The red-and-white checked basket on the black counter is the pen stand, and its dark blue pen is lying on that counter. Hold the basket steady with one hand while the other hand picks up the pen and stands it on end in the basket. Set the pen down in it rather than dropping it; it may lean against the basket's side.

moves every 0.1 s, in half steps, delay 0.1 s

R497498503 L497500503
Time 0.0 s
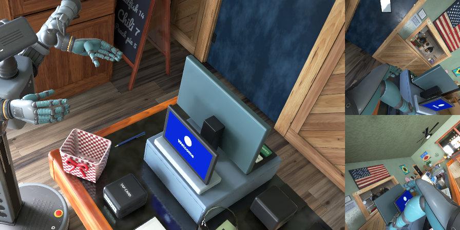C545 R441725476583503556552459425096t515488623i521606624m504606625r487607622l472604602e370784428 L473739546575517436438486423096t515512623i521394624m504394625r487393622l472396602e427737620

Lm500502500
Li498500500m500519499r500511501l500502501
Li496500500m500544485r500542494l502524507
Li495500500m502556462r502564467l506554496
Lm502542456r503552448l507562468
Li498500500m502519468r502523454l504539454
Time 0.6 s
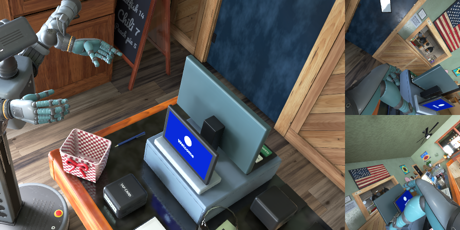C545 R441725476583503556552459425096t515488623i521606624m504606625r487607622l472604602e369784428 L473739546575517436438486423081t515512623i517394624m504438610r488436614l474422609e427737620

Lr501504475l502512462
Lm500501494
Li500501500m500500495r500500497
R499502502505502503500t500506501i500494501m500494500r500494500l500496502 L505504503492494502500t500494501i500506501l500500498
R500504500512506511500t500511501i500489501m500488500r500488500l500491504 L515514502481486506500t500489501i500511501
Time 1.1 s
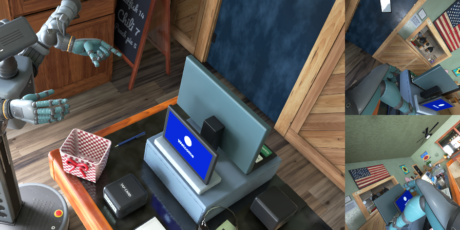C545 R441725476583503556552460424096t515488623i521605624m504606625r487607622l472604602e369784428 L473739546575517436438485423071t515512623i516396624m506457575r490460567l479461561e427737620

R501508498520508517500t500511501i500488501m500488500r500488500 L527526498467478510500t500488501i499515498
R503512495525510522500t500512500i500488500m500488500r500488500 L537534498456470513500t500489499i499514492e528498459
R501516498530514525500t500512500i500489500m500488500r500488500l501495503 L540540495450466515500t500489493i500513485e520490453
R500518500533516526500t500512500i500489500m500488500r500488500l501491503 L540542495448464515500t500487486i501511485e513486450
R500520500533516526500t500513500i500489500m500488500r500488500l501486503 L538544495448462515500t501489484i502510490e517492451
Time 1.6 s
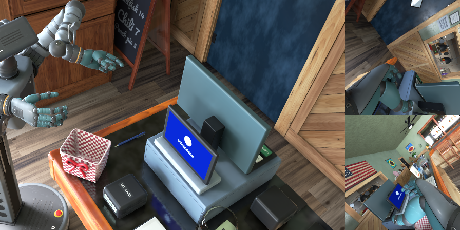C545 R443728474587507548549489413065t515506624i521586626m504587625r488587622l472594607e370775428 L483748544588506454462450422040t515493621i515419614m506457574r490460566l478461560e432735611

R501522502533516528500t500511500i500489500m500488500r500488500l500484501 L538544495448460515500t501491488i502510496e528508452
R501526504533516528500t500499500i500500499m500499500r500495500l500492500 L538544493448460515500t501489494i501505499e534518453
R501528504533516526500t500508499i500495499m500498499r500495500l500494500 L537544491448460513500t500490498i500505500
R499528504534516525500t500501500i500496500m500497500l500499500 L533544490448460513500t500496499i500504500
R500526506535518527500t500504500i500496500l500497500 L528542488450460513500
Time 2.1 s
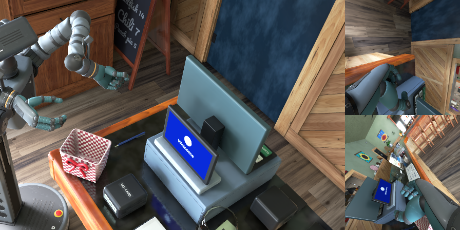C545 R444735474591515539535524409047t515515624i521578625m504578625r488575622l473578609e371762431 L494759543599504485494417445020t517478607i517429607m506457574r490460566l478461560e440737598

R498526509533518528500i500500501m500500501 L523540487450460513500t500501500
R499528511533518526500t501515497i500494499m500498499l500499500 L521540486450460513500t500498500
R499528511533518526500t500502500i500499500m500499500 L518536484452458514500t501497500
R499526511533518526500t500507499i500495499m500496499 L518534482452456514500t500499500i500502500
R500524513533518526500t499494501i500502500m500499500 L514532483452456514500t501496499i501506499m500500498r500500498l501500498
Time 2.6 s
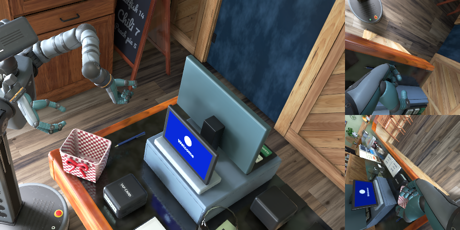C545 R444744475592528529506562421031t515526623i521571625m504573625r488573622l473575609e373752435 L502772540595520523521402498015t517475606i517432607m506457574r490460566l478461560e446745587

R500526513533518528500 L512530484454458513500t500499500i500501500m501500500r500500499l501500500
R498524515533520526500i500503501 L510526485454456515500t500495499i500503499m500500499r500500498l501500499
R498524515533520526500e522484510 L508524483455456517500t500500501i499497501m500500501r500500501l500500501
R500522515531520526500e525488507 L508520483454454515500
R500522515531518526500 L508518483457454517500m500500501
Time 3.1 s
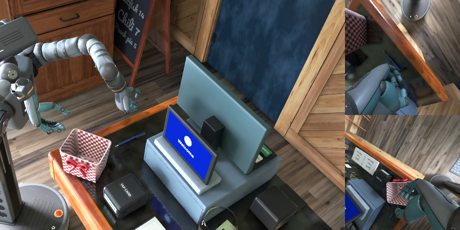C545 R444752478587543523474581447036t515521624i521573626m504572625r488573622l473575609e376746438 L505781535574549545525417549011t517472606i517435607m506457573r490460565l479461559e450751579

R500522515531520528500 L506516486458454519500i500499500
R500522513533520528500 L506516486458454519500t500501500
R500520513531520526500 L506516486458454519500
R499520511531520526500 L507516488458454521500
R499520511531520528500 L509516489459454522500
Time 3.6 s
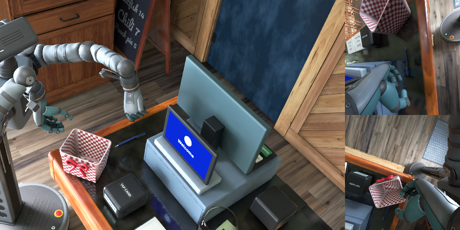C545 R445758480579557522448582476036t514521624i521573626m504572625r488573622l473575609e381743440 L506786530544577547509445583013t517473607i517433608m506457574r490460566l479461560e451756575

R499520511529520529500 L510518491461454524500
R501518510529520529500 L510522491461454524500
R500518508529520529500 L510524493460456526500
R500518508529520529500 L514528498461456530500
R500516506529520529500 L514532498461456532500
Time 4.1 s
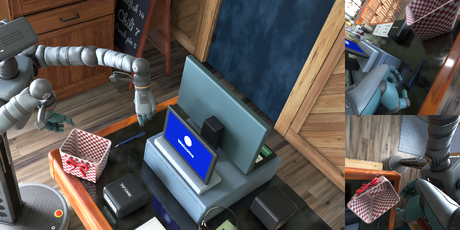C545 R445765483565571527424563514036t514521624i521573626m504572625r488573622l473575609e385744440 L509793526502598520475481595013t517473606i517433608m506457574r490460566l479461560e453762575

R502516506527520528500 L512534499461458532500
R502514506524518526500e519518492 L513536502463460532500
R500512506521516523500 L510534505467464528500
R500510506518514520500 L506528507474472524500
R499506504512508511500 L502516506484484515500
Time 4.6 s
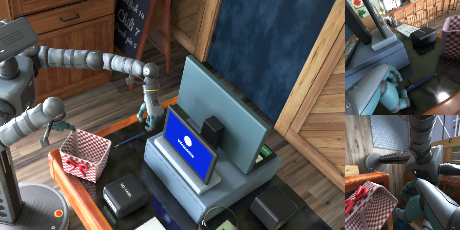C545 R445769484551578535416537541036t514521624i521573626m504572625r488573622l473575609e389748438 L512802524472594482443499582013t517473606i517433608m506457574r490460566l479461560e457772582

R499502502505502503500
L494500502
R497498503500500500500
L493500504500500500500
R497506503 L493506504
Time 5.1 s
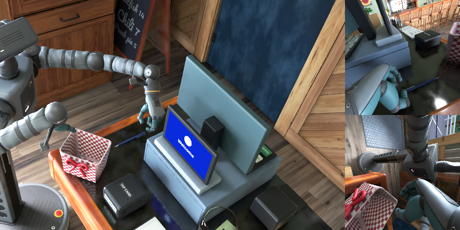C545 R445769484549579537416532544036t514521624i521573626m504572625r488573622l473575609e389749437 L513804523469592477440500580013t517473606i517433608m506457574r490460566l479461560e457775584

R494518502 L492516502
R494530500 L492528500500498500500
R493542498 L494536500
R496546499 L494538502
R496546501i500498499r500499500 L495536504
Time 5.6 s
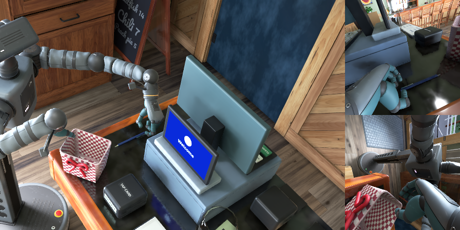C545 R445777483549579537416532544036t514521624i521573626m504572625r488573622l473575609e388752435 L512811523469592476439500579013t517473606i517433608m506457574r490460566l479461560e457779587

R497538503t501504501i500494500m500496501r500495500l500495500 L495526506
R497528503r500495500 L495516504
R497516503t500505500i500496500m500495500r500495500l500495500 L495510504
Rm500498500r500496500l500495500
Rt500509498i500495499m500497499
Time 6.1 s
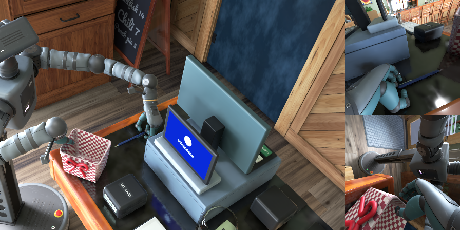C545 R444785483549579537416532544027t515526625i521567625m504568626r488567622l472570609e387756433 L512816523469592476439500579013t517473606i517433608m506457574r490460566l479461560e458783588

Rt500502500i500498500m500497500l500498500
Rt501506498i500497499m500498499
Rt501514496i500493498m500495499
Rt500501500i500499500m500499500
R497498505t500505499i500497500m500498500r500497500l500497500
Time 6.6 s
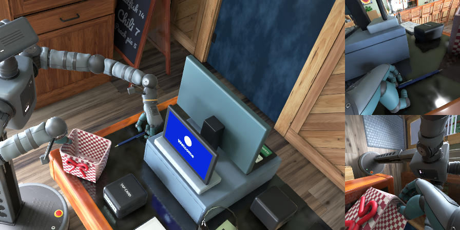C545 R445785483549579537416532544010t516537622i521560624m504563624r488565622l472567609e387756433 L512816523469592476439500579013t518473606i517433608m506457574r490460566l479461560e458783588

R495498506t499491503i500504502m500502501r500499500l500500499
Ri500503501l500501500
Rt500493502r500501500l500502500
Rt500498500r500501500
hold
L496504501t499500501
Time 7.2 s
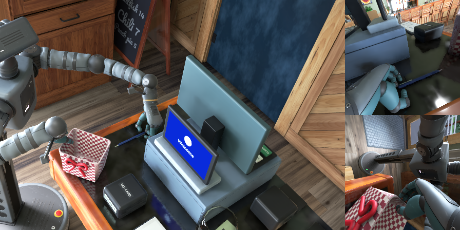C545 R444785484549579537416532544020t515529624i521564625m504564625r488565622l472567609e387756433 L512816523469592476439500579013t518473606i517433608m506457574r490460566l479461560e458783588

Rt500504500i500496500m500496500r500496500l500497500 L496506501t500497500i500503500
Rt500505500i500495500m500495500r500495500l500495500 Lt500495500i500505500
Ri500495500m500495500r500495500l500495500
Rt500504500i500494500m500495500r500494500l500495500 L497506503i501505500
Rt500504500m500496500l500495500 L495506504i500504500
Rt500504500 Lt499498500i500504500
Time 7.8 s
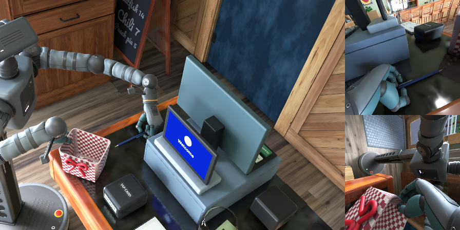C545 R444785484549579537416532544009t515534624i521558626m504559626r488559622l472562609e387756433 L512816523469592476439500579007t518469606i518438607m506457574r490460566l479461560e457783588

Rt500504499i500497499m500498499 Lt499498501i500504501
Rt501507498i500495498m500497499r500495500l500496500 Lt499497501i500504501
Rr500494500l500494500 L497506503t500496501i501504501
Li501505500
Rr500498499l501496500 Lt500496500i501505500
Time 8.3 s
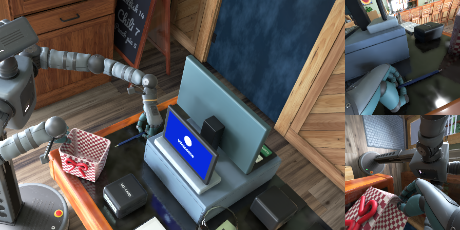C545 R444785484549579537416532544002t515538624i521554625m504555625r487554623l472555609e387756433 L512816523469592476439500579001t518466606i519443608m506457574r490460566l479461560e457783588

Rr500497499 Lt499500499i500501499
Rt500506498i499498499 Lt499498498i500502498m500500498r500500498l500500498
Li500503498m500500497r500500497l501500497
Rt500505499i500498500 L495504504t500497499m500500497
Rt501505498 L495496506m500500497r500500497l501499497
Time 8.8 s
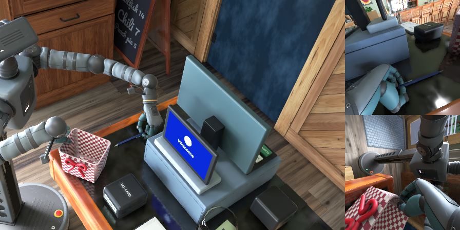C545 R444785484549579537416532544002t515537624i521554625m504555625r487553623l473551609e387756433 L512816523469592476439500579000t518465605i519445607m506457572r490460564l479461558e458783588

Rt501506498r501497498 L495484506t500497499m500500497r500500497
Rt501505499 L496466501499502496500t500497499m500500497l500500498
Rt500503499i500499499m500500499 L494450495495506491500t500498499i500502499m500500497r500499498l500499498
Rm500501500r501498499 L493442490492512481500
Rt500503499 L492438486491520476500l500499500
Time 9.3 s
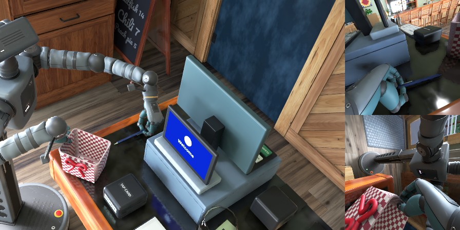C545 R444785484549579537416532544002t515537624i521554625m504554625r487552622l473551609e387756433 L512810522471593476441503580000t518465606i519445608m506457568r490460561l479460555e457780588

Rt500505499m500499500r500499499 L489438482490524472500m500500501
Rt501507498i500498500 L488440481490522472500
L488440481490522472500
L488440479490524472500
L486440479492524471500
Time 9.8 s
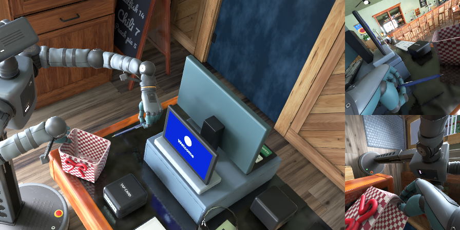C545 R444785484549579537416532544002t515538624i521554625m504555625r487553622l473551609e386756433 L511793517490595471462523589000t518465606i519445608m507457568r490459560l478459554e457774588

Rt500504499 L483442478492524471500
Rt500503499 L483442476492524471500
Ri499499499 L483444476492522473500
Rt500503499 L480442475494522473500
Rt500503499r501499500 L478444473494522471500
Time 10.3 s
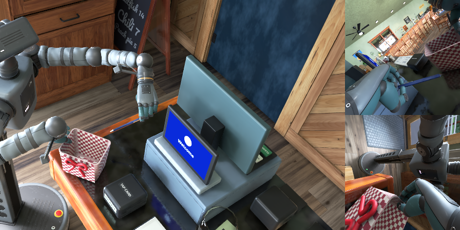C545 R444785484549579537416532544002t515537624i521554625m504554625r487553622l473551609e387756433 L509777509508593464491537593000t518465606i519445608m507457568r490459560l478459554e456768583

Rt500505499 L475444472493522469500
Rt501507498i500498500 L473444470494522471500
Rr500498499 L470446469494522471500
Ri500497499 L467450466493522469500
Rt501505498 L465452464493520469500
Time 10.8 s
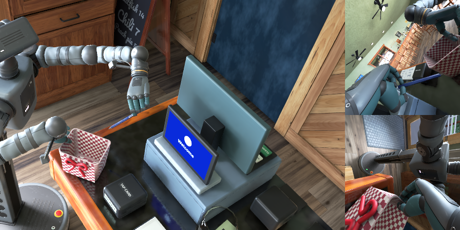C545 R444785484549579537416532544002t515538624i521554625m504555625r488554622l473551609e387756433 L503761500525586455522540589000t518465606i519445608m507457568r490459560l478459554e453760575

Rt500504499i500499500 L460456462495520470500e482470474
Rt500503499 L454464457497522470500e480468475
Rt501505499 L449472454497522470500e483478478
Ri500498499 L444488450498522471500e491488484
Rt501504499i500499499 L442502450500524473500e491492484
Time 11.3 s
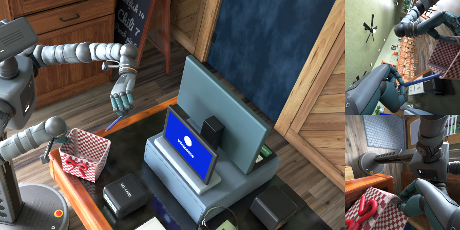C545 R444785484549579537416532544003t515537624i521554626m504555625r487553622l473551609e387756433 L493750487539574445550532580000t518465606i519445608m507457568r490459560l478459554e448753570

Rt500503499 L443514456503524474500e494496487
Rt500502499 L447524461502522479500e498498492
Ri500499500r500499499 L459526472502516485500e499500496
Rt500505499 L473522485501510489500e499502498
Rt501507498i500498499 L484512496e501502498
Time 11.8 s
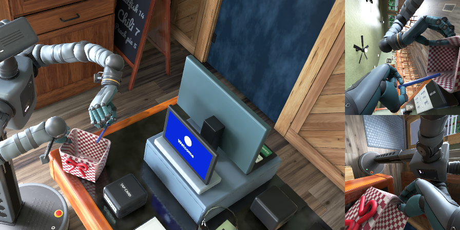C545 R444785484549579537416532544003t515536624i521554625m504554625r487553622l473551609e387756433 L480754474542567439571518568000t518465606i519445608m507457568r490459560l478459554e447751569

Rt501508498i500498499 L493502504499502498500
Rt501506498 L497498505500502500500
Rt501505499i500498500m500498500
hold
hold
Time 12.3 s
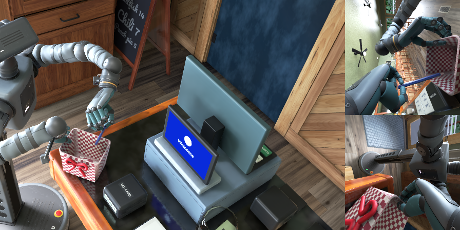C545 R444785484549579537416532544002t515538624i521554625m504555625r487554622l473551609e387756433 L479755473542566438573516566000t518465606i519445608m507457568r490459560l478459554e447751569

Rt500504499r501499500
Rt500503499i500499500m500499499 L495500506
Rt500502499 L494500508
hold
Rt500502500
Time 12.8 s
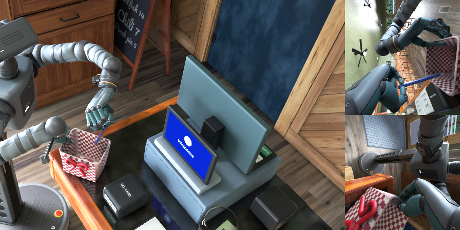C545 R444785484549579537416532544003t515537625i521554626m504554625r488554622l473551609e387756433 L478755473542566437573516566000t518465606i519445608m507457568r490459560l478459554e447751569

hold
Rt501502500
Ri500500499 L494504502
Rt501502499 L493514498499504498500
L492528494496506495500e507512502
Rm500500501 L486542489496510493500e510518505
Rt500503499i500499500m501500500 L484554488496512493500
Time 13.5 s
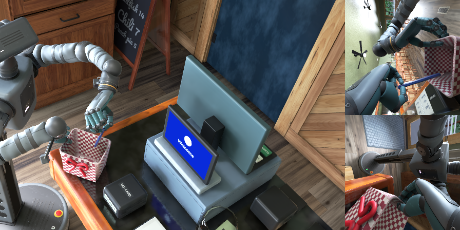C545 R444785484549579537416532544003t515536625i521554625m504554625r488553622l473551609e387756433 L478758472542564436575515564000t518465606i519445608m507457568r490459560l478459554e448753570

Rt500505499i500498500m500499500 L478564483495514491500
L477570484495516489500
Rt501504499r499500500 L476568488494514487500
Rt501503499 L480560495495512489500
Rt501502499i500500499 L482548503496510493500
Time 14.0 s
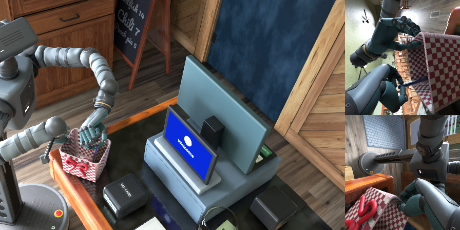C545 R444785484549579537416532544002t515536625i521553625m504554625r488553622l473551609e387756433 L473776467538558428584510553000t518465606i519445608m507457568r490459560l478459554e453763573

L485536506496506495500
Rm500500499r501499500 L488524508498504494500
Rt500504499i500499500 L492514507
Rt501507498i500498500
Rt501508498i499497500m500499500r500498499
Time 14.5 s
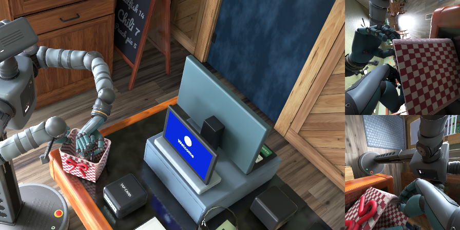C545 R444785484549579537416532544003t515536624i521554625m504554625r488553622l473551609e387756433 L469785467537554424588507548000t518465606i519445608m507457568r490459560l478459554e455768576

Rm500498500
hold
Rt501505498i500498499
Rt501503499i500499499m500499499r500499500 Lt501499500
Lt500499500i500501500
Rt500502500 Lt500501500i500499500
Rt501505499r500498499
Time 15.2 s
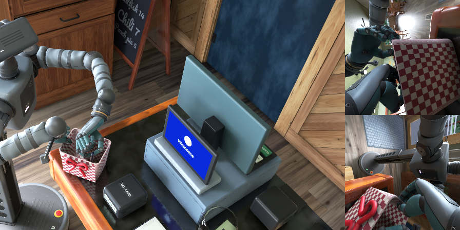C545 R444785484549579537416532544002t515536624i521554625m504554625r487553622l473551609e387756433 L469785467537554424587507548000t518465606i519445608m507457568r490459560l478459554e455768576

Rt501507498i500498500 Lt500502500i500498500
Rt501506498 Lt500503500i500497500
Rt501505499 Lt500504500i500497500
Rt500503499i500499499 Lt500501500i499495500m500500502r500500502l500500502
Lt500499500m500500504r500500503
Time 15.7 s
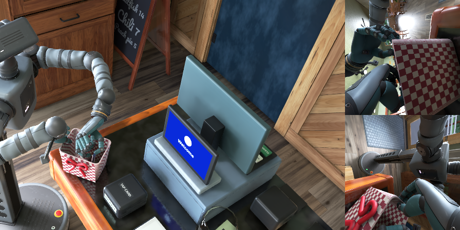C545 R444785484549579537416532544002t515537624i521553625m504554625r487553622l473551609e387756433 L469785467537554424588507548005t518469606i519442608m507457568r490459560l478459554e455768576

Rt500502499r501499500 L497490503m500500505
Rt501503499i500499500 L497478505m500501503r500500502l500500502
Rt501506499i500498500 L499460511m500500502r500500502
Rt501508498 L499446519t500502500i500498499m500500502r500500502
Rr500498499 L501438539t499508501i499493500r500500502l500501501
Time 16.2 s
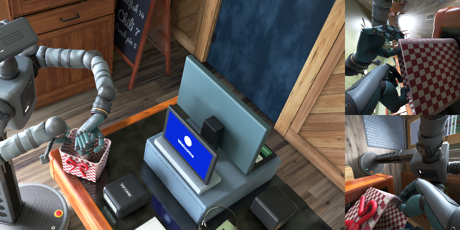C545 R444785484549579537416532544003t515536624i521554625m504554625r488553622l473551609e387756433 L470780468537554424588507548005t518468606i518438608m507457573r490459564l478459557e455766576

Rt501505498r500499499 L505434559t499513502i499487500
Rt500501500i500499500r500499500 L506442577t498515504i498485502r500501501
Rt500499500i500501500m500501500r500501500 L507454588t498509501l501501501
Rt500498500r500502500l500502500 L509468589t499506500
Rt500498500i500502500m500503500r500503500l500503500 L507478581
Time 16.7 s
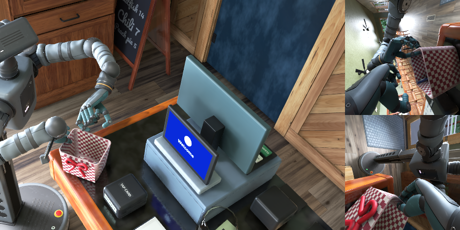C545 R444785484549579537416532544003t515536625i521554626m504554625r488553622l473551609e387756433 L471766482537554424587507548027t516482609i516424609m507457574r490460566l478460559e454759588

Rt500497500i500503500m500503500r500503500l500504500 L504486565
R498498501t500495500i500507500m500506500r500506500l500506500 L503492547
R498490501t500492500i500511500m500510501r501507499l500514500 L501496525
R496478501t500494500r500508499
R493460498i500506500r500508500l500510500
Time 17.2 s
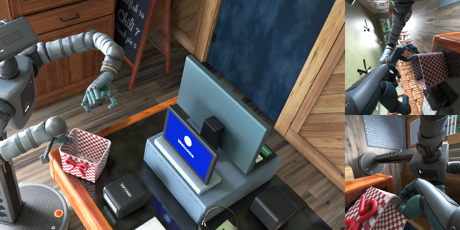C545 R444784483549579537416532544016t515530625i521561625m504561625r488560622l473559609e387756433 L474761499537554424587507548032t516486608i516421610m507457574r490460566l479461559e452760600

R490444493t500501500i500501500m500501500r499504500l500503500 L497500503
R477436480t500496500i500505500m500505500r500507500l500506500e499488504
R464434463t500490500i500510500m500510500r500511500l500511500
R456448450t500487500i500513500m500513500r500511500l500512500
R453464447r500509500l500509500
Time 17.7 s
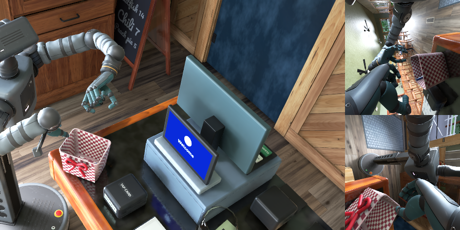C545 R440770478549579537416532544032t515524625i521570625m504571626r488571621l472573609e385753434 L474761500537554424587507548032t516486608i516421610m507457574r490460566l479461559e452760600

R462478457e470492503
R473488470e461466516
R481494485e467468516
Re488484508
hold
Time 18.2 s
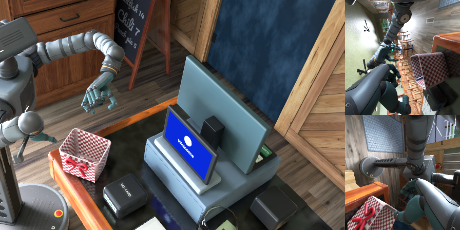C545 R431764467549578538416532544050t515514625i521580625m504580625r488580621l472582609e376750436 L474761499537554424587507548032t516486608i516421610m507457574r490460566l479461559e452760600

R499500502
hold
hold
hold
hold
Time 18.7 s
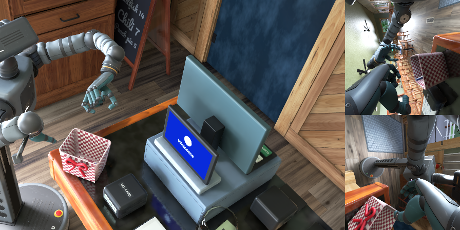C545 R431764467549579537416532544050t515514625i521580625m504580625r488580621l472582609e375749436 L474761499537554425587507548032t516486608i516421610m507457574r490460566l479461559e452760600

hold
hold
R497500503
hold
hold
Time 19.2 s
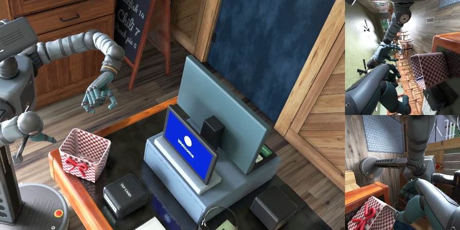C545 R431764467549579537416532544050t515514625i521580625m504580625r488580621l472582609e375750436 L474761499537554424587507548032t516486608i516421610m507457574r490460566l479461559e452760600

done
